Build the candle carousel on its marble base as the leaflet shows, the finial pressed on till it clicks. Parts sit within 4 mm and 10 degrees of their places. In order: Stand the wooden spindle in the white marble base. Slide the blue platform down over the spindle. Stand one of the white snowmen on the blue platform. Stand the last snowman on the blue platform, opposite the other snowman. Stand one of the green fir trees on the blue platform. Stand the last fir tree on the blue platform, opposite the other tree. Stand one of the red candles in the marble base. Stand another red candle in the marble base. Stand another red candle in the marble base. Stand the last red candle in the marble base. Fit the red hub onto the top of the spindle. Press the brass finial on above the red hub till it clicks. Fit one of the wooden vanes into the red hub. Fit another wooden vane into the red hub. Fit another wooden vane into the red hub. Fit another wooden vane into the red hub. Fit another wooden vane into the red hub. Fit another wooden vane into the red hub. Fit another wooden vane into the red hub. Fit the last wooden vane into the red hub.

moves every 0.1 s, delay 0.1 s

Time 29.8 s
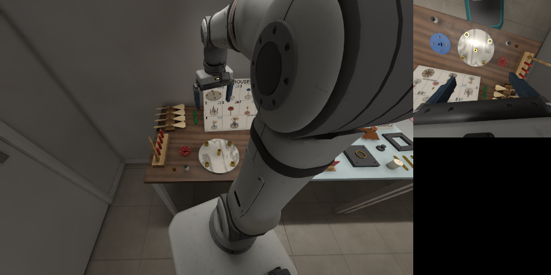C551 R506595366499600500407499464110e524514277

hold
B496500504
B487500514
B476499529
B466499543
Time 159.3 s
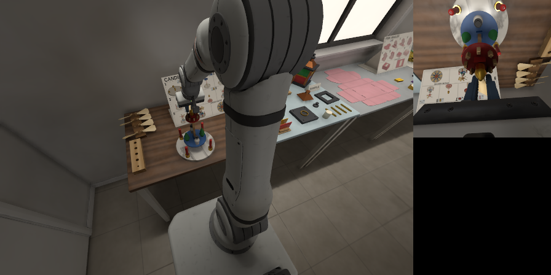C551 R480623390487593533407500463015e516517298

hold
R500494500
R500486500
R490485499498504502500
R472495498494511505500
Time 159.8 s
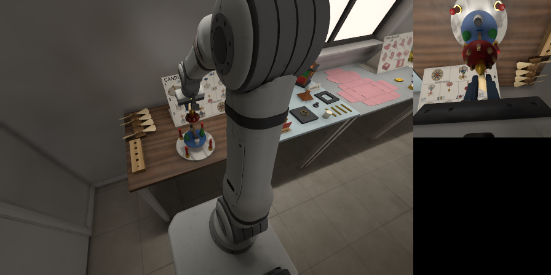C551 R480619390487593533407500463015e516516297

R455507499491517508500
R445515500489521509500
R442520500488523509500
R442524502487523509500
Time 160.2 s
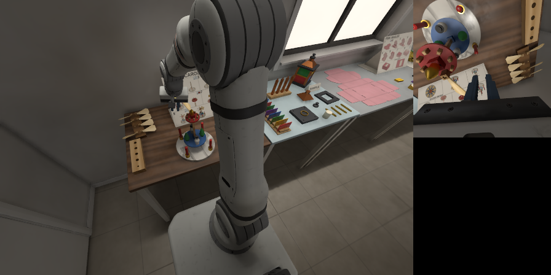C551 R460623390484596524401486490015e510519304

R444528506487523508500
R447532508487523507500
R449535509487524507500
R451537510486524506500
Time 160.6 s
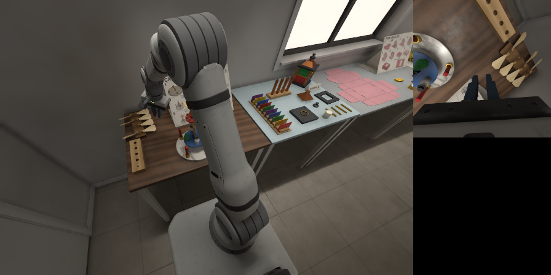C551 R436636392480597511407478528015e495528318

R452538511486524505500
R452539510486524505500
R452539508486523504500
R452538506486522503500
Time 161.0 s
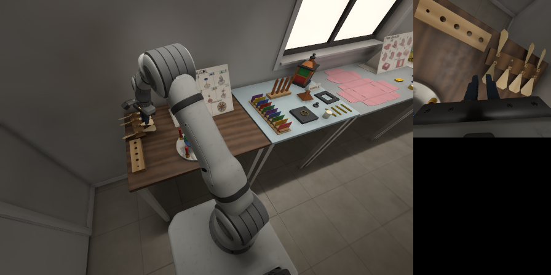C551 R415652396475597498425483564015e481544333

R455535504487521502500
R461529502489519501500
R471521501491515501500
R482514501493511501500
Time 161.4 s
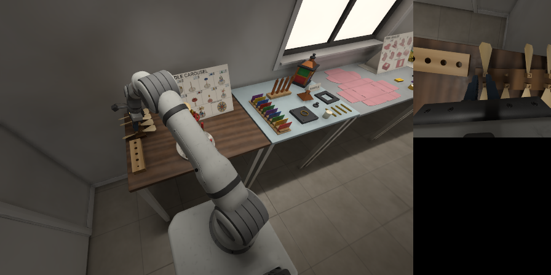C551 R397666397472595487447496585015e468564342

R491508500496506501500
R496502500
R499500500
R500500500500500500500
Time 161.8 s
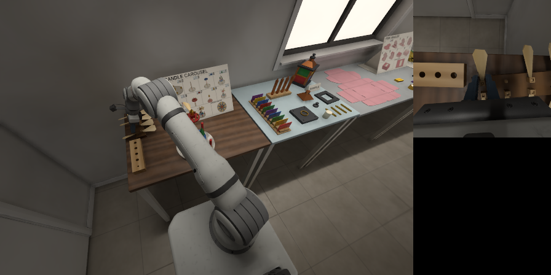C551 R393669397470594484454500589015e465571344

R501500500
hold
hold
R501506500500501500509
R501513500
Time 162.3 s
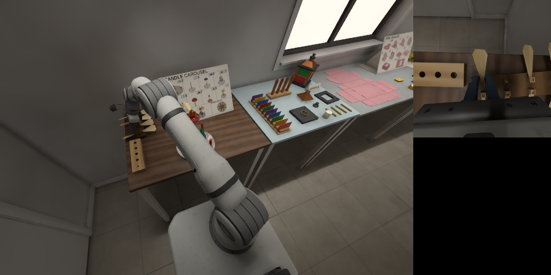C551 R393669397470594484454500589015e465571344

R501514500500500501500
R500511500
hold
R500502500
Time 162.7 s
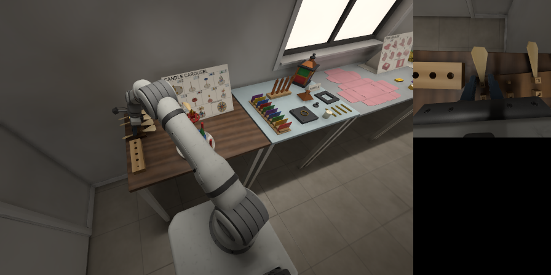C551 R394674397470594484454500589024e465573345

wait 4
R500499500500500500484
hold
hold
hold
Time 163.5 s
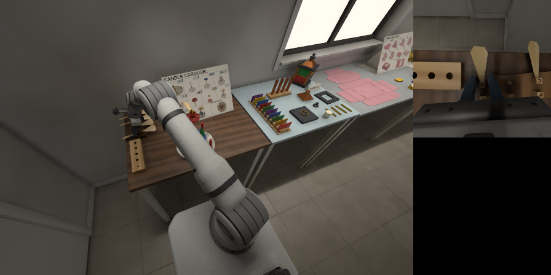C551 R394675397470594484454500589021e465573345

hold
hold
R500499499500500501500
R501496500499500503495
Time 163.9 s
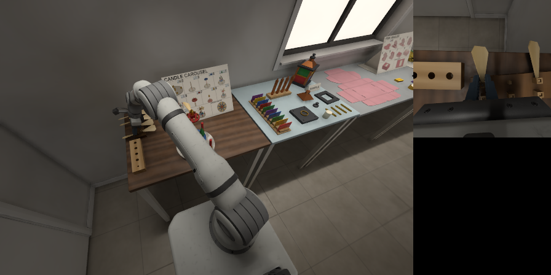C551 R394675397470594484454500589011e465573345

R501489500498500503500
R501482500
R509474499
R525467498500501500500
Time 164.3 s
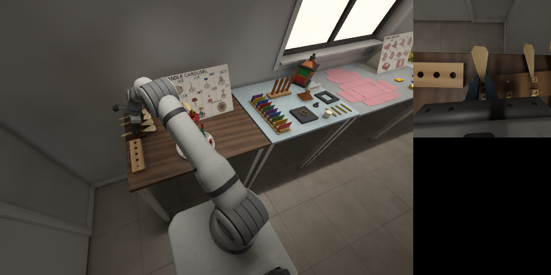C551 R394669397467593483454500589011e466571345

R540463497500502500500
R548462496499502500500
R551462496499502499500
R553463495
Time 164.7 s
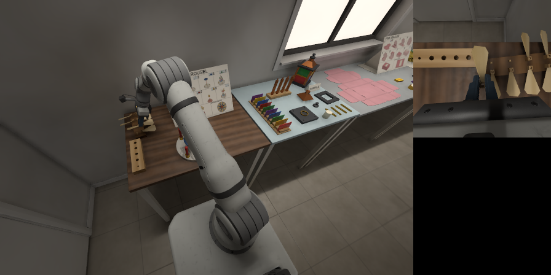C551 R412653396466593484457500590011e477555341

R554463494499501499500
R554464494499502499500
R554464493499502499500
R554464492
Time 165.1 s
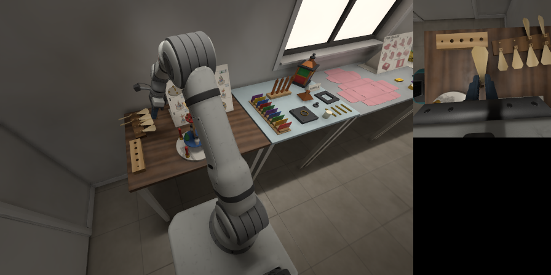C551 R435637394466593484459500591011e492539333

R554464492500502499500
R554466492
R552468491499502500500
R548471492
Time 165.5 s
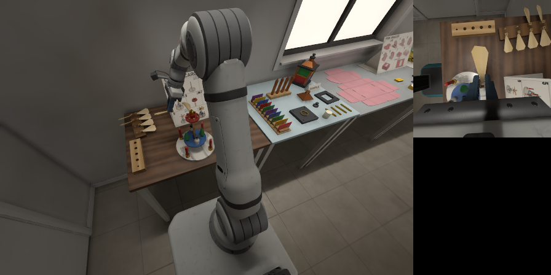C551 R458622391465593486462500592011e506527322

R540477494499501499500
R530484495499501499500
R518491497
R508496499
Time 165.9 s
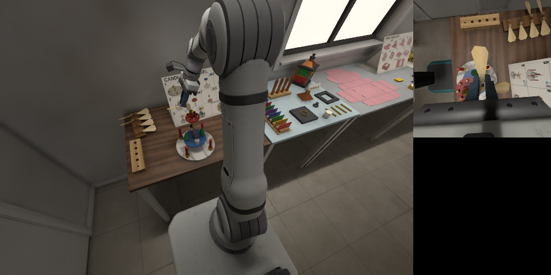C551 R473613388465593485464501593011e514522314

hold
hold
hold
R500502491500500499500
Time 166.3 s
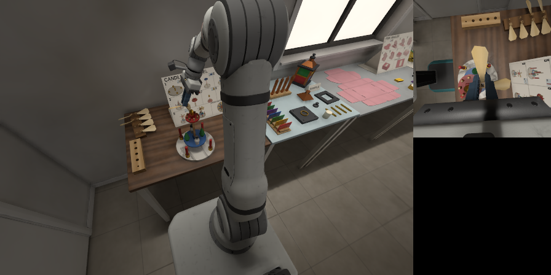C551 R474613388465593485463501593011e515522314

R499505481
R499507477
R500509479500500499500
R500510487
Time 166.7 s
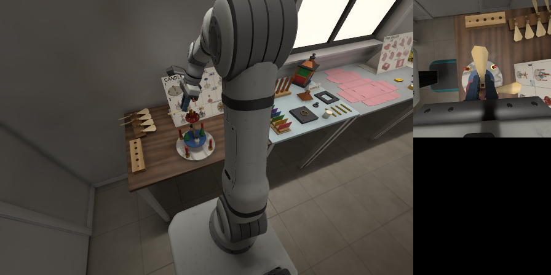C551 R474615381466593485464502593011e516520310

R500509495
R500507499
R500505500
R500505500
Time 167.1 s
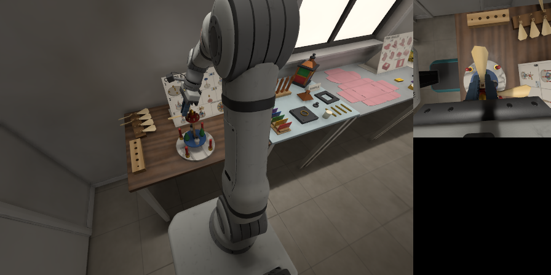C551 R474619378467593485464502593011e516520308

R500506499
R500508500
R500508500
R500505500
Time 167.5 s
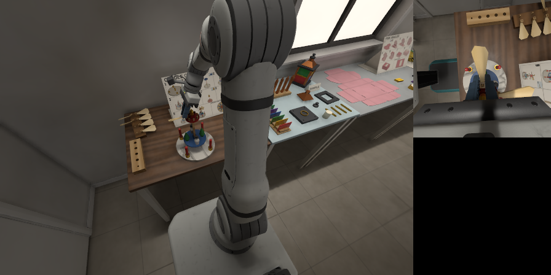C551 R474622378467593485464502593011e515520309

hold
hold
R500501500500500500510
R500501500500500500504
hold
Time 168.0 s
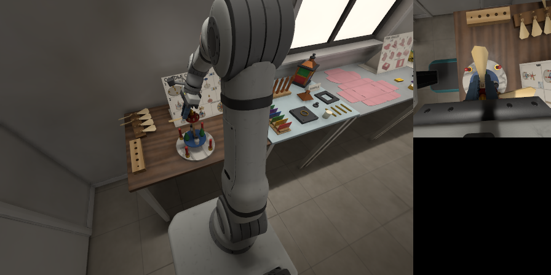C551 R474623378467593485464502593011e515520310

hold
R500494500
R500485499
R490487502502499497500
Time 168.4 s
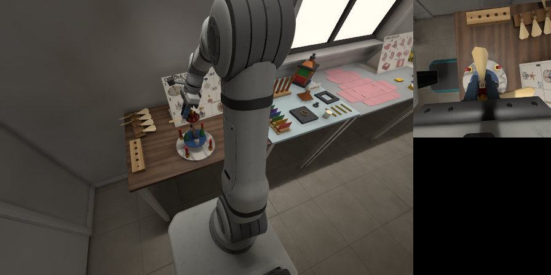C551 R474621378467593485464502593015e515520309

R472498508504499493500
R456511514505498490500
R449520516506498488500
R447523517506498488500
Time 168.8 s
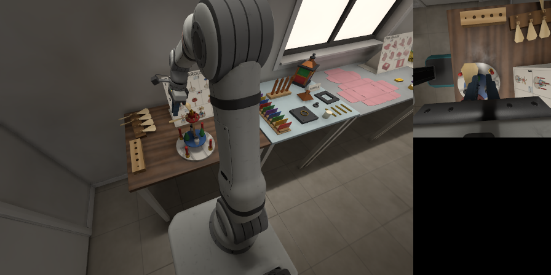C551 R461622382478597490462501592015e510522311

R447525518507499489500
R449528520507499488500
R451530520506498488500
R452533521506498488500
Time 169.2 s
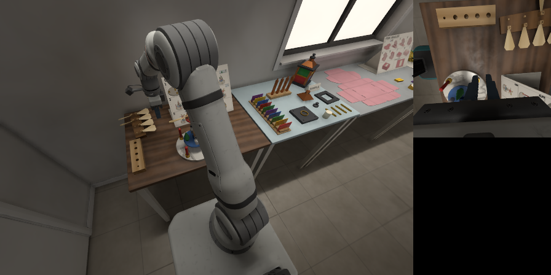C551 R438634390497600499459500591015e492531322

R455536522507498488500
R459539521507498487500
R463542520507498487500
R467543517506498487500
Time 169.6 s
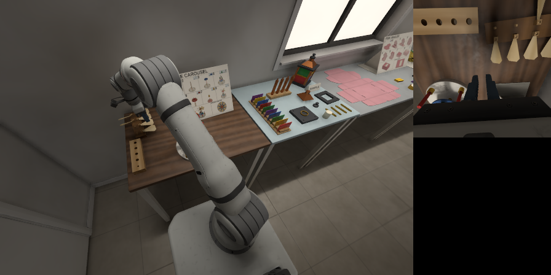C551 R419650398516598508456500590015e472550332

R472541513506498488500
R478534508505499492500
R484525504
R491515502501500499500
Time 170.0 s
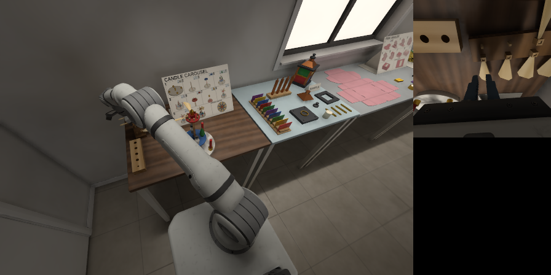C551 R408666403530594515455500589015e456574337

R497507501
hold
R500499500
hold
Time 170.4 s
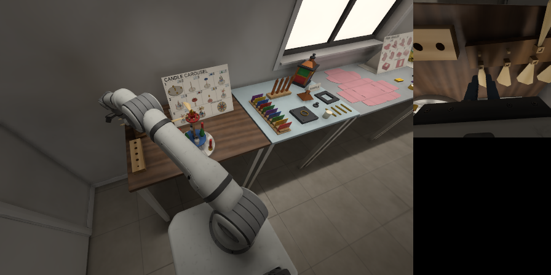C551 R406669403530594515455500589015e454580337

R500504500500499500509
R500511499
R500515499499499500500
R499513500
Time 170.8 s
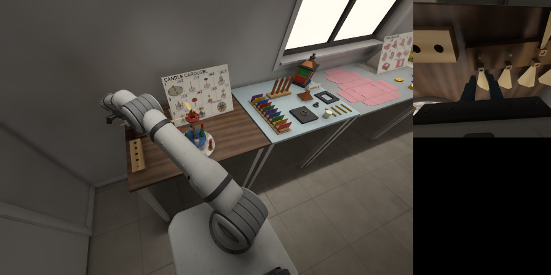C551 R406672403530594516454500589024e453580337

R500509500
hold
hold
hold
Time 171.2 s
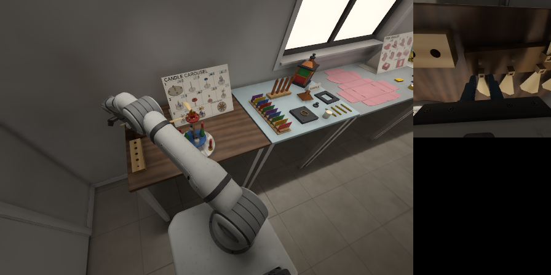C551 R406675403530594515453501588024e453583338

hold
R500500500500500501484
hold
hold
hold
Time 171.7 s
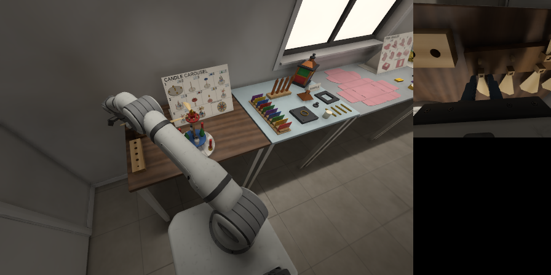C551 R406675403529594515453500588018e453582338

hold
hold
R500499500501500499500
R500497500501500498495
R500493500502500497500
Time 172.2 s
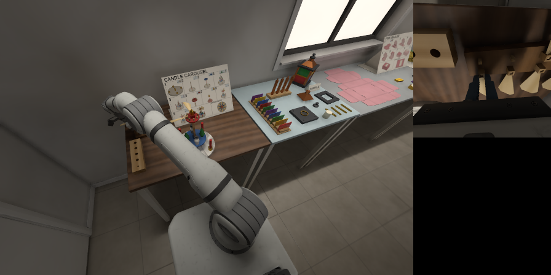C551 R406675403530594516453500588011e453582338

R500486500502500497500
R501477500
R505466502
R511458505499501500500
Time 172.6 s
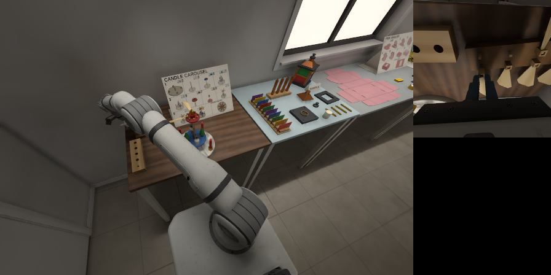C551 R406669403533593518453500588011e453580337

R520452509499502500500
R529451512499502499500
R536453513500502499500
R541456512500502499500
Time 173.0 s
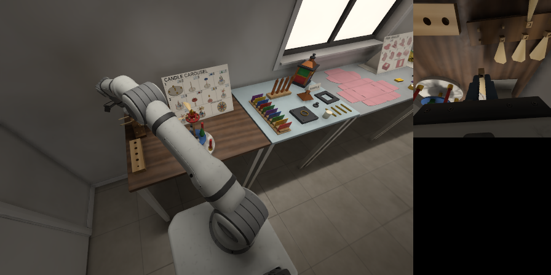C551 R414649407533593516455501589011e460568336

R544459509499502500500
R546461506499502500500
R549464502500502499500
R551467498
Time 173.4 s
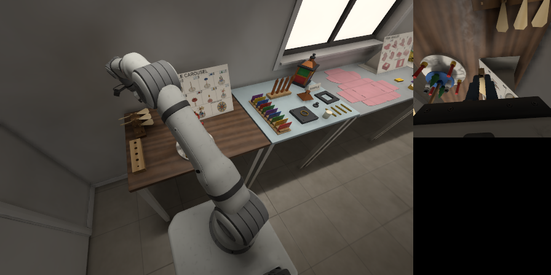C551 R432632411534593515457501590011e472553335

R553470494499502499500
R554473490
R554477485500502499500
R554481480500502499500
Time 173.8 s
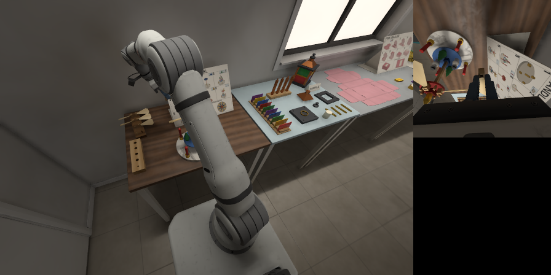C551 R455619409535593514459502591011e487538328

R554486476499502499500
R552492474
R546497473499502499500
R539500475
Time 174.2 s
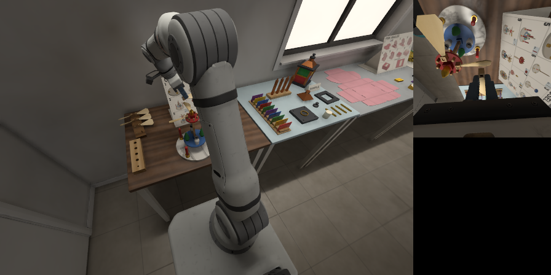C551 R478612400536593513462502592011e501526317

R528503481
R519504486500501500500
R509503493
hold
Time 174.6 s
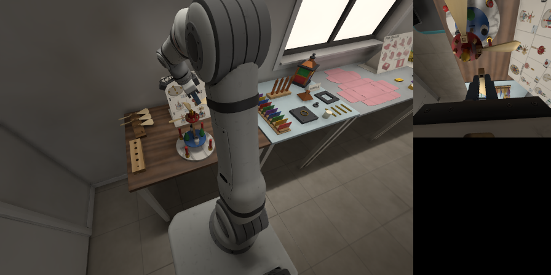C551 R492613391536592512463503593011e508521308

R500500500
hold
R500501498
R499504490499501500500
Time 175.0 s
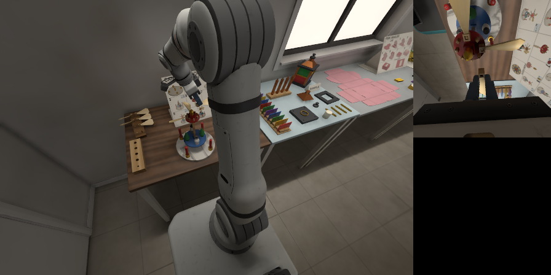C551 R493614391536592512464503593011e509520308

R499508482498502499500
R499510485
R500511492
R500509498
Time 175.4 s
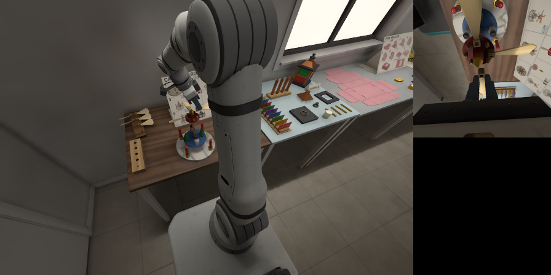C551 R492617386537592510465504594011e509520306

R500506499
R500505500
R500506500
R500508500
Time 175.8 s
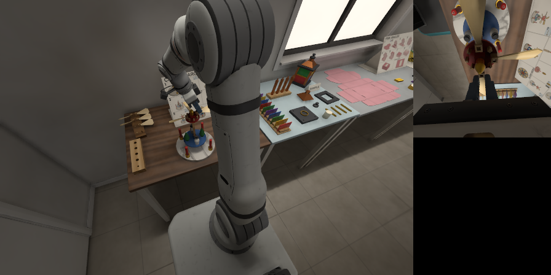C551 R492620385537592509465505594011e508520307

R500508500
R501505500
hold
hold
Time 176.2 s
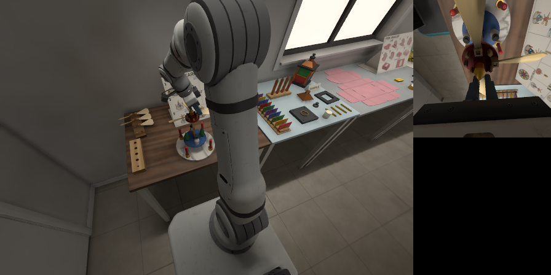C551 R492623385537592509465505594011e508521308

hold
R500501500500500500510
R500501500500500500504
hold
R500500500
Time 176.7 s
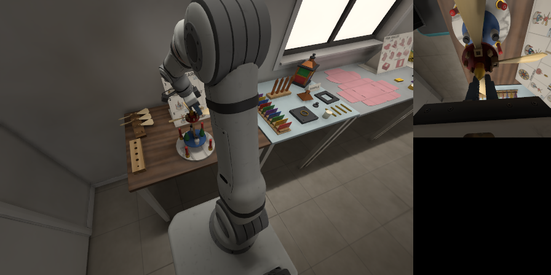C551 R492623385537592509465505594015e508521308

R500494500
R500485500
R495479503500500501500
R485475511
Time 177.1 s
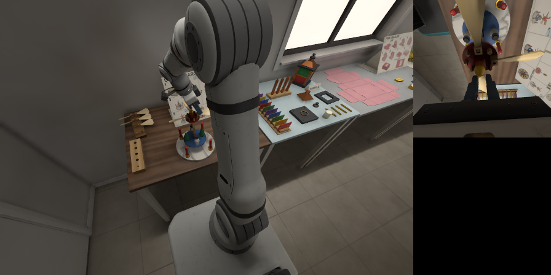C551 R492620385537592509465505594015e508520307

R474482516498500503500
R465495516497499507500
R459508513496499509500
R455518510496499510500
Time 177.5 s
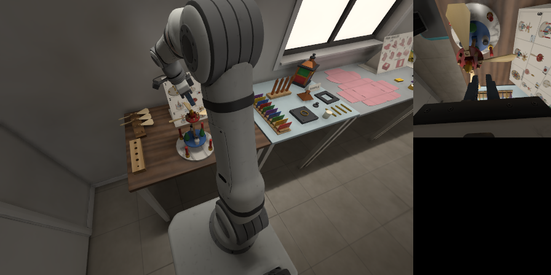C551 R482613390532595507465505593015e505522310

R452526509496498510500
R450531507496498511500
R448534505496498511500
R448536504497499511500
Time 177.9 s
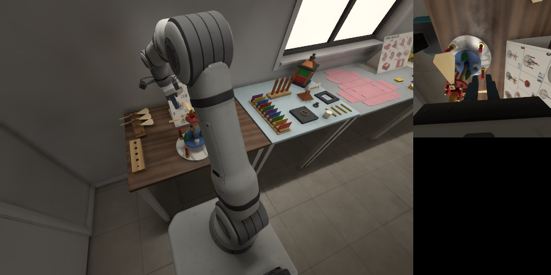C551 R462623394518598501462506592015e497529320

R448536504497499511500
R448535504496498511500
R448535505496498510500
R447535506497499510500
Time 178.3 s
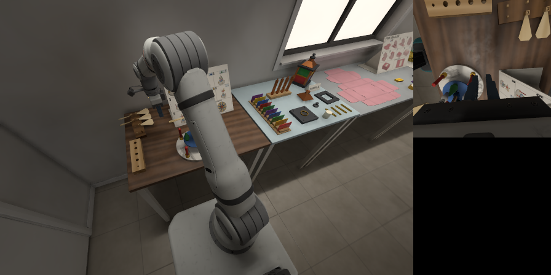C551 R439638396503600496459505591015e486539330

R447533506497499511500
R447532506497498511500
R447532507497498511500
R446532508497499511500
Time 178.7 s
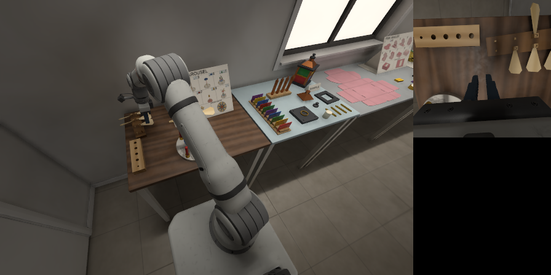C551 R416653398489599490456504590015e475553338

R449529508497499510500
R454525507498499510500
R462520507499499508500
R472514506499500506500
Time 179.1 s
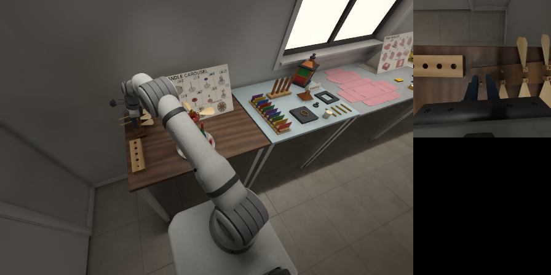C551 R395665401475596486454502589015e466572345

R483508503
R493503501
R499500500500500501500
hold
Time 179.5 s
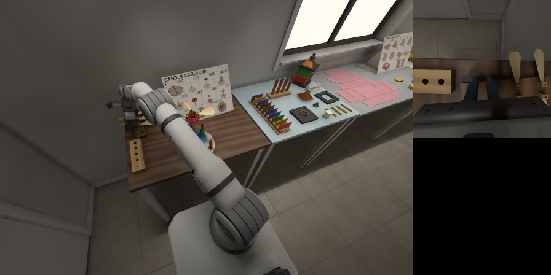C551 R386669403471594484454500589015e462581346

hold
hold
hold
B505500500
B513500500
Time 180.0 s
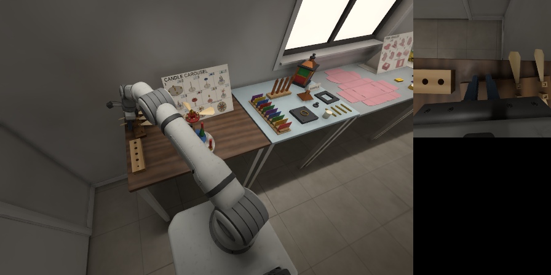C551 R386669403470594484454500589015e462581347

B521500500
B528500500
B534500500
B538500500
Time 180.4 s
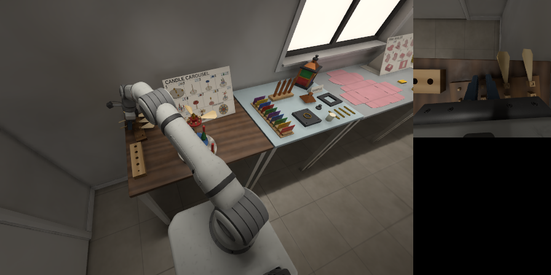C551 R386669403470594484454500589015e462581347

B539500500
B538500500
B535500500
B530500500
